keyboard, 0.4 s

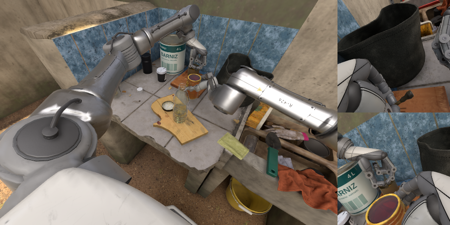R 112 374 513, -66 49 57, 66 1 75, 57, tips 13 15 134, 26 87 135, 7 89 135, -11 87 131. L 143 385 668, -10 99 -14, -98 -7 19, 0, tips 19 -46 121, 19 -61 123, 7 -49 67, -11 -46 60. Camera 495, 0 74 67, 100 0 0

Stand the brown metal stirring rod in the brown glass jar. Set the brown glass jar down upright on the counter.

R> r3 w1 x15 L> r2 w1
